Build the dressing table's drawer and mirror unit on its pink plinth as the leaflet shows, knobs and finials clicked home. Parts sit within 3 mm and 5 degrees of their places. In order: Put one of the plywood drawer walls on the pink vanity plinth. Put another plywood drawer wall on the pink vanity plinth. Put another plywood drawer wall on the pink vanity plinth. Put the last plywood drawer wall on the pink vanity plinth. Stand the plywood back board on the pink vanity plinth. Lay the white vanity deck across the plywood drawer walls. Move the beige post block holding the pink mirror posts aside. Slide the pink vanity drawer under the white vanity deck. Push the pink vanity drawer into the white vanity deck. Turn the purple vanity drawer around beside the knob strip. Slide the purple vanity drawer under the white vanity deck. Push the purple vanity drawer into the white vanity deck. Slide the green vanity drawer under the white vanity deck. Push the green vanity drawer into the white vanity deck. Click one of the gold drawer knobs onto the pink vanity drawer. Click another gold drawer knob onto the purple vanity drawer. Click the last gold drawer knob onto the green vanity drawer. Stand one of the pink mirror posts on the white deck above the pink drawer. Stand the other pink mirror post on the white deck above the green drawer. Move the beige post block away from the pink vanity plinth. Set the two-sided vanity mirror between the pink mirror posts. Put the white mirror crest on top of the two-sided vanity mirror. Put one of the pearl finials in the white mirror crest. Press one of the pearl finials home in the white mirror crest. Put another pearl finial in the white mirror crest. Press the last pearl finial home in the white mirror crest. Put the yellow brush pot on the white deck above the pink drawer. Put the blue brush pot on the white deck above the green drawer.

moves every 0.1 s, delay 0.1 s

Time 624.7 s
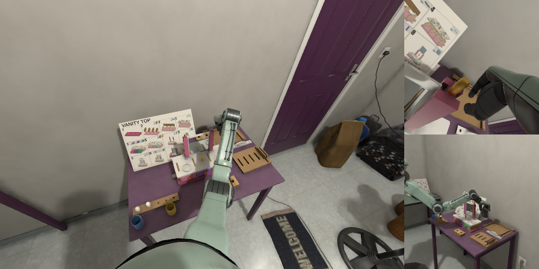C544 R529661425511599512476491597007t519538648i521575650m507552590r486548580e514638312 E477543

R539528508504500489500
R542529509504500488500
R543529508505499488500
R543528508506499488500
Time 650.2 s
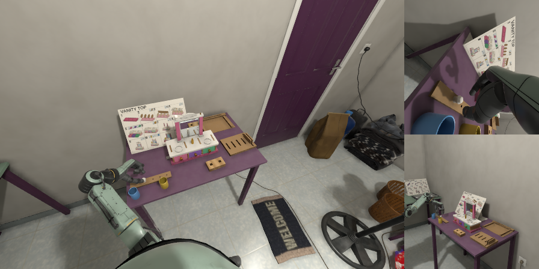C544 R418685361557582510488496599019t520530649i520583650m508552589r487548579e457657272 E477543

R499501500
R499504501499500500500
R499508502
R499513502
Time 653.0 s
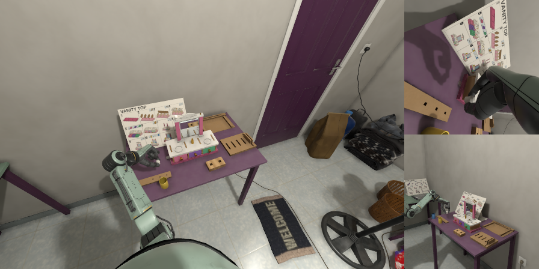C544 R440673378556582509488498599005t520540648i521574650m508553577r487550569e464656280 E477543

R537471525r500502499
R537470525
R537470525
R536470526
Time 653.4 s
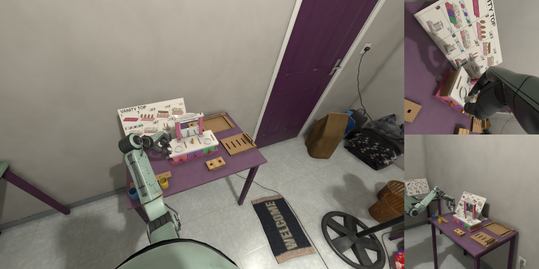C544 R456659389557582509488498599005t520540648i521574650m508554576r486552567e468653289 E477543

R537470526
R536470525
R535470527
R533470529
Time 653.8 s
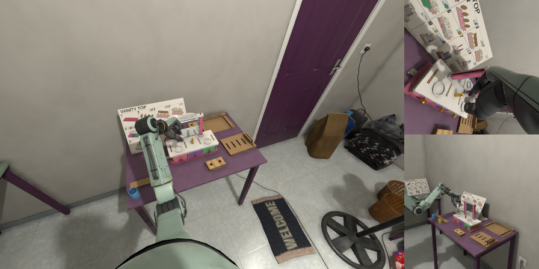C544 R473646400557582508488498599005t520540648i521574650m508554576r486552567e472647301 E477543

R530469532
R528470534501500500500
R525470537
R521472539
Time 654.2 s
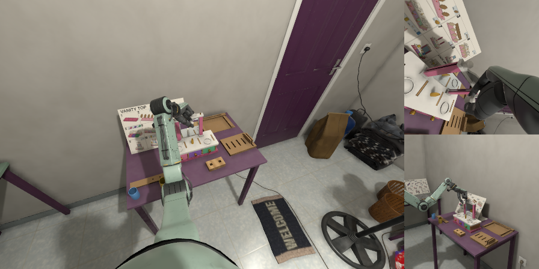C544 R487633415557582508489498599005t520540648i521574650m508554576r486552567e477636314 E477543

R519474540
R517480537
R511497525
R505513513
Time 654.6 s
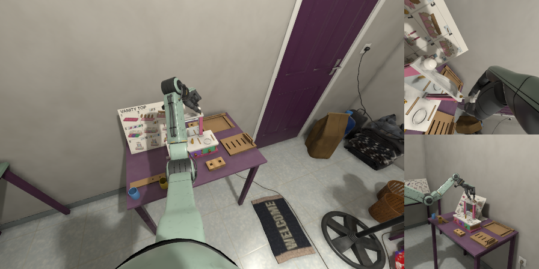C544 R495622432557582508489498599005t520540648i521574650m508554576r486552567e481620327 E477543

R500513504
R499505501
hold
hold
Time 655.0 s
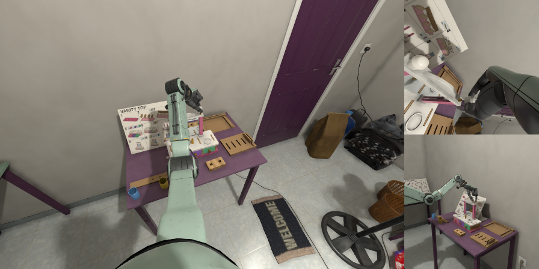C544 R497625435557582509489497599005t520540648i521574650m508554576r486552567e483620327 E477543

R500502499499500500500
R500504499498500501500
R499504499498500501500
R500503499498500501500
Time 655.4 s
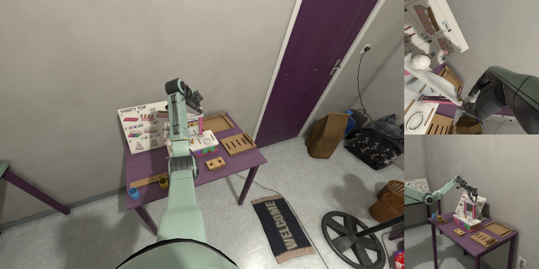C544 R497626435556582508489499599005t520540648i521574650m508554576r486552567e483619327 E477543

R500504500498500501500
R500505500
R500506500
R500505500
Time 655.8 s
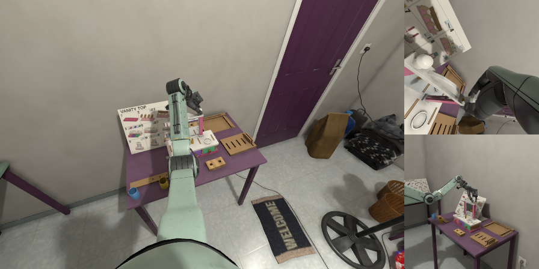C544 R497628435555583505489501599005t520540648i521574650m508554576r486552567e483619328 E477543

R500505500
R500506500
hold
hold
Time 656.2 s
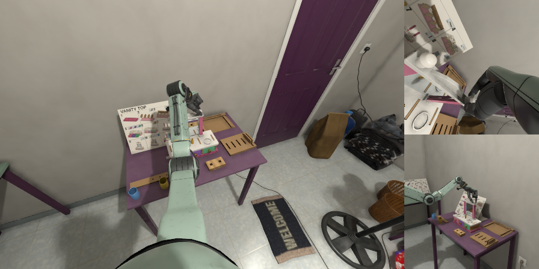C544 R497631435555583506489501599005t520540648i521574650m508554576r486552567e483620327 E477543

hold
Rt502507498i501494498
Rt500502499i500498499
Rt500499500i500501500
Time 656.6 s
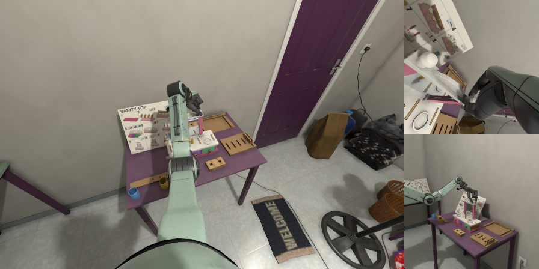C544 R497631435555583506489501599005t520540648i521574650m508554576r486552567e483620327 E477543

hold
Rt500499500
Rt500499500i500501500
Rt500497500i499503500
Rt500496500i499504500
Rt500496500m500498503r500498504
Rt500497500m500500505r500498506
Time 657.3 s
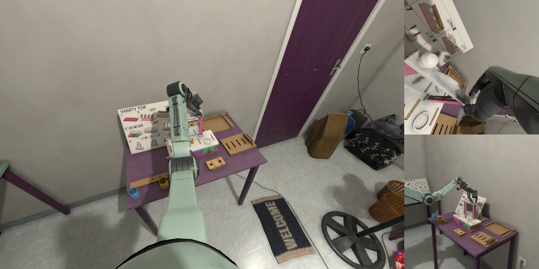C544 R497631435555583506489501599011t519535648i520578650m508554576r486552567e483620327 E477543

R500498500t500502500i500499500m500499513r500497512
R500492500t500505500i500496500r500498509
R500485500
R500482501t500504500i500496500
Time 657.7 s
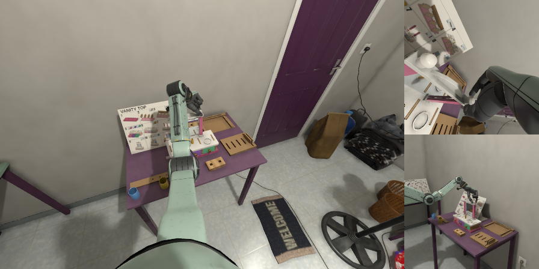C544 R497630435555583506489501599010t519536648i520578650m508552588r487548579e483620327 E477543

R500484502t500503500i500496500
R500491502t500503500i500496500
Rt500503500i501495500
Rt500503500i501495500
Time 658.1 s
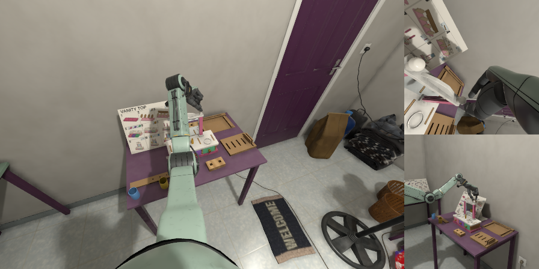C544 R497624436555583506489501599003t519540648i521573650m508552590r487548580e483616329 E477543

Rt500504500i501495500
Rt500504500i500495500
Rt500504500i500495500
Rt500504500i501495500
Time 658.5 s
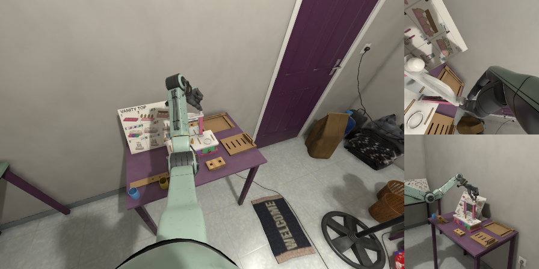C544 R497623436555583506489501599000t520545648i522567650m508552590r487548580e483616329 E477543

R500503500t500504500
R500507500t500502500i500498500
R500510500t500507497i501491497m500500498r500500499
R500511499t501511496i502487496m500499496r500500496
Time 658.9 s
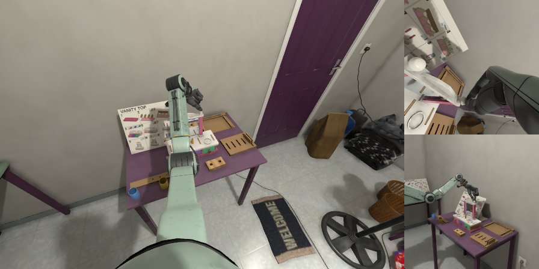C544 R497625436555583506489501599000t520547649i522564651m508552590r487548580e483617329 E477543

R500514499499500500500t502520492i504479491
R501517500t504531487i506469485m500500496r500500496
R501517501i506469484m500500496r500500497
R501518500t505530487i506470485m500500496r500500497
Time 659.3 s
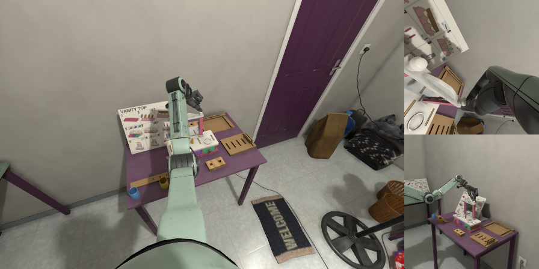C544 R497626437555583507489499599000t518549648i523561650m508551585r487548575e483618329 E477543

Rm500500496r500501497
Rm500500496r500501497
Rm500500496r500501497
Rm500501497r500501497
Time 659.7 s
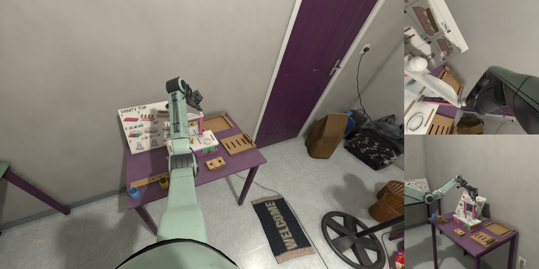C544 R497626437555583507489499599000t517550648i522561650m508552580r487549571e483618329 E477543

R501516500
R501511500m500502498r500501498
R501504500r500502499
R501498500
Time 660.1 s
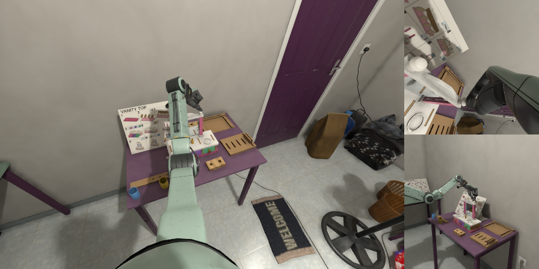C544 R497626437555583507489500599000t517550648i523561650m508553577r487550568e483617329 E477543

R500493500
R500493499
R500496499
hold
